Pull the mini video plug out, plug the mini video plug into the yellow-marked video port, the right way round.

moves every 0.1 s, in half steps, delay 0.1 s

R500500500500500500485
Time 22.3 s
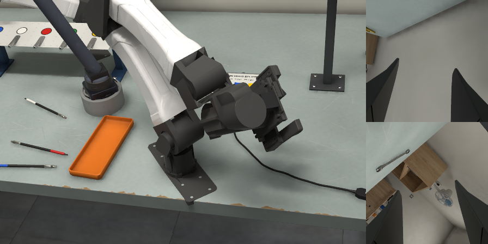C539 R530673457584529545476445580075 L458662606584551519475504597075

R506498513491492504500
R515494535478480513476
R519492566460464524500
R516498597445448533485
R493514622434436539500
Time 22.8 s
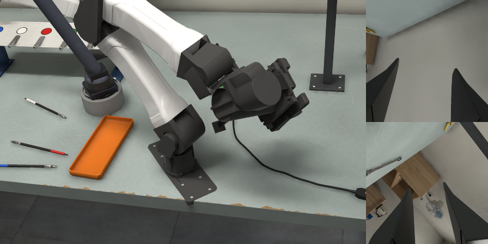C539 R533670465576536555464453581034 L458662606584551519475504597075

R464532636427426538500
R429548637425420528500
R403560625430414512500
R386568600434414501500
R383574575436414491500
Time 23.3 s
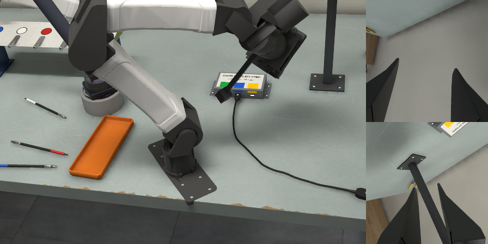C539 R524673495533566567427474563030 L458662606584551519475504597075

R393576546438420483500
R412576516443432479500
R442562495454452478500
hold
R497522484
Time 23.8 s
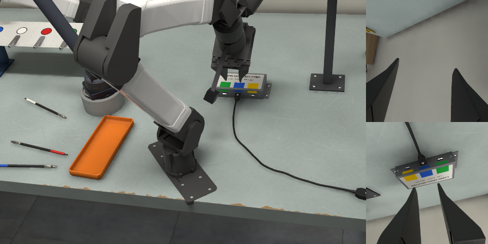C539 R504685506509584554403494525030 L458662606584551519475504597075

hold
R505506491
R511508504502500495500
R522512523509502491500
R534516541518504487500
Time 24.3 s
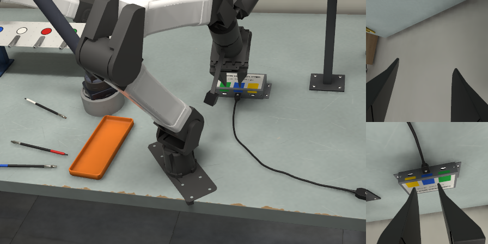C539 R504687504511586550403499523030 L458662606584551519475504597075

R546516558527506482500
R545526560527508482500
R535544554521508488497
R519552540513506494500
R508550525504504498500
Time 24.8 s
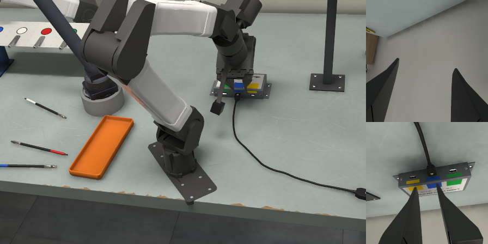C539 R508695510516582556403501525027 L458662606584551519475504597075

R503538514498502501500
R499526507496500502500
R499516503
R500510500498502501500
R500504500
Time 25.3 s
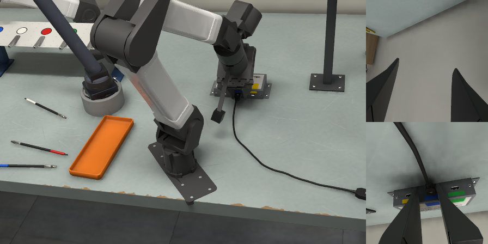C539 R507702512514583554403500525027 L458662606584551519475504597075

hold
R503500501500502500495
R501500506503500501500
R495502513505500502489
R494502516506498504500
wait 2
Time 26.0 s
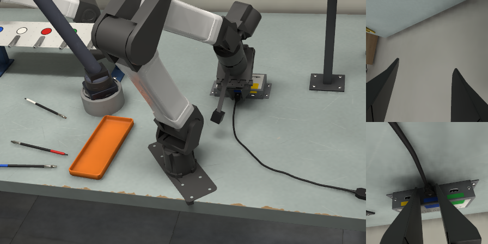C539 R506702512513583554403499524016 L458662606584551519475504597075

hold
hold
R499498507503500501493
hold
R500498504
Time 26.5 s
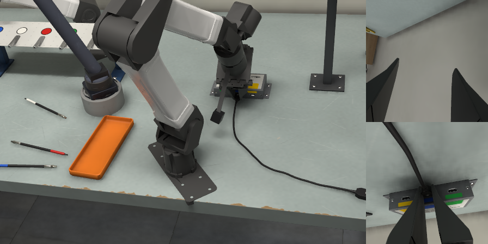C539 R506703513512583555403498524014 L458662606584551519475504597075

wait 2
R487512473487500504500
R473524444474500510500
R463528425471500514500
R459528416472500516500
R474510442485500510500
R494490474497500504500
R507482501504498498500
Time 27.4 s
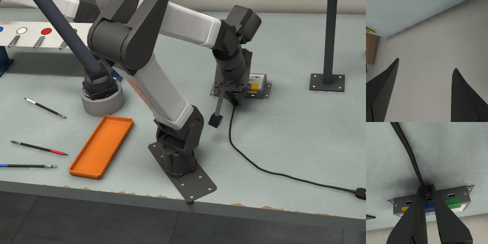C539 R505703507511585552403497525013 L458662606584551519475504597075

R511482513507496496500
hold
hold
R509496509505494497500
R516496510505494496500
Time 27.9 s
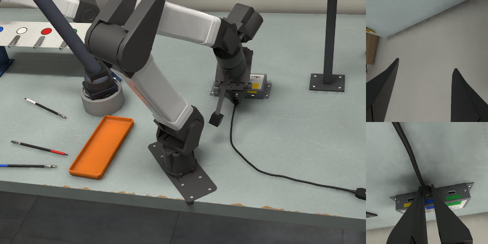C539 R506702508511584553403498524013 L458662606584551519475504597075

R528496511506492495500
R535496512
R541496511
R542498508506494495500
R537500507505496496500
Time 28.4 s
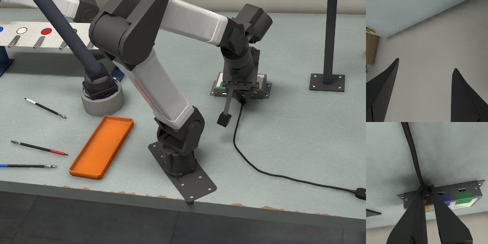C539 R510702508512583554403498524013 L458662606584551519475504597075

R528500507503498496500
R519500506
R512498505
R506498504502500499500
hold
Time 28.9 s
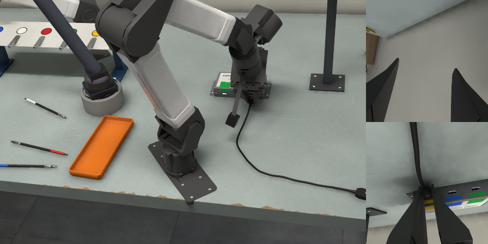C539 R514703508512583554403499524013 L458662606584551519475504597075

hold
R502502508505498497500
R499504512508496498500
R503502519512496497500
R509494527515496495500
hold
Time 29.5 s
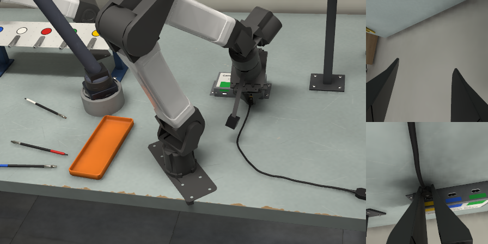C539 R514703508512583555403499523013 L458662606584551519475504597075

R512490525
hold
R508492516509498496500
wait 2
R501488524509498500500
R497486530510498502500
R501486533
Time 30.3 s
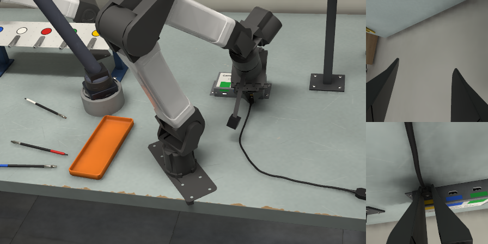C539 R514703510512581557403499522013 L458662606584551519475504597075

R510486535512498497500
R537470544519500484500
R562450559528500471500
R572430578539498465500
R569416595547492464500
R553426594546490471500
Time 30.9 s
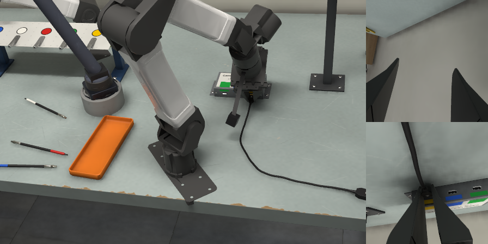C539 R514703510513582556403499524013 L458662606584551519475504597075

R535438590544486481500
R531442587
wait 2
R544444590542490477500
R552446593543490474500
R540454596543488479500
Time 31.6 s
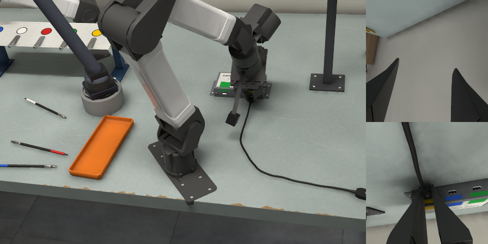C539 R514703511513582556403500523013 L458662606584551519475504597075

R527460591542486486500
R524470566532488489500
R500500500500500500500
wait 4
R496506495497500504500
R495510489495500504500
R499506498497500504500
R504502509502500499500
R506500513
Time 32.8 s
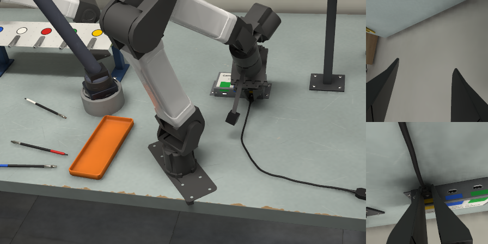C539 R514703511512583554403498524013 L458662606584551519475504597075

R508500512503500496500
hold
hold
R503502501502498499500
R498504492501498502511
R497506490
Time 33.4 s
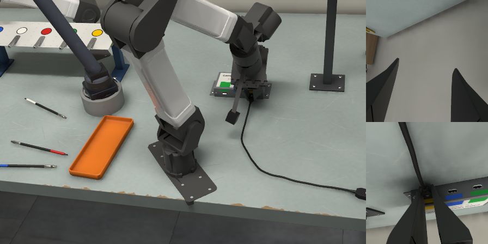C539 R514703511512583554403498524013 L458662606584551519475504597075

hold
hold
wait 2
R491502491495500503500
R489500486492502502500
R489498486
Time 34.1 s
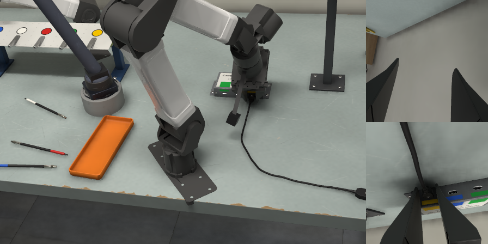C539 R514703510512583555403498524024 L458662606584551519475504597075

R491496487494504501492
hold
R497498495
hold
hold
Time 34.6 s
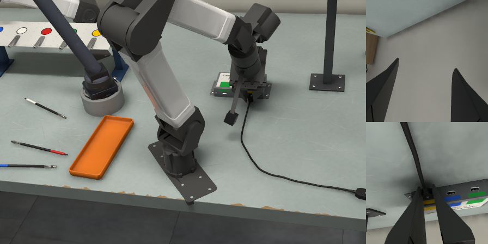C539 R513703509512584553403499525016 L458662606584551519475504597075

R497500499498502501492
hold
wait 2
R511484522513496494500
R524468544524492486500
R536452569539486479500
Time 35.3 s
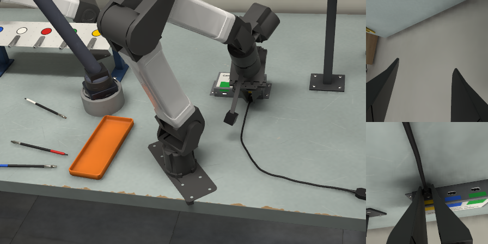C539 R514703509513584552403499525013 L458662606584551519475504597075

R546440589549482472500
R538442597549480476500
R531446596547482482500
R533448591545486483500
R535450581542488482500
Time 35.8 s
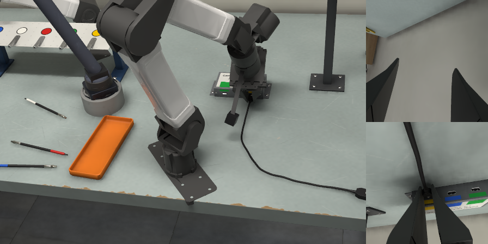C539 R514702510513583554403500523013 L458662606584551519475504597075

R527462560533492486500
R518474540521494492500
R507488519510498497500
R497502499499500503500
R490510480489502505500
R486514467484504508500
R492508479489502505500
R497502495495502503500
R497500499496502502500
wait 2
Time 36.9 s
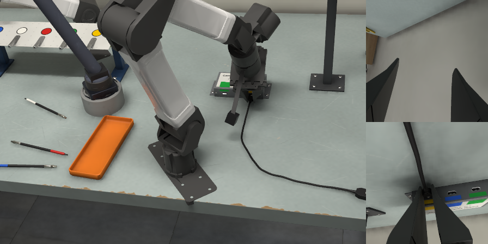C539 R514703509513584553403500524013 L458662606584551519475504597075

R497502495496502502517
R494504492495502504500
R481502480493500508500
R468496467489496514500
R456478450485494519500
R451456441485492519500
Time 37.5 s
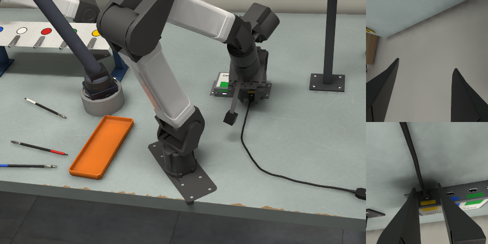C539 R513703508512585551403499524030 L458662606584551519475504597075

R457434443489494514500
R466420448494494510500
R484420463499498503500
R501430479505500496500
R504454489505500496500
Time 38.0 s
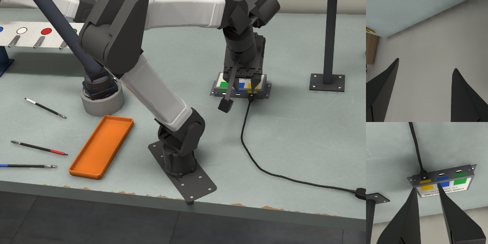C539 R511688501511586550403498524030 L458662606584551519475504597075

R500474496
hold
hold
hold
hold
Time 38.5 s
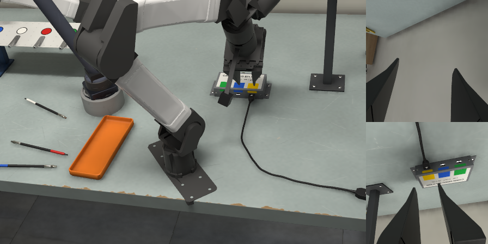C539 R512684500513585551403500524030 L458662606584551519475504597075

hold
hold
hold
hold
hold
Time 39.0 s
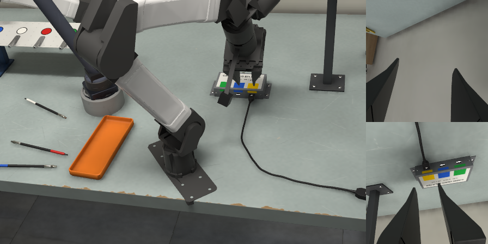C539 R511684500513585551403500524030 L458662606584551519475504597075

done
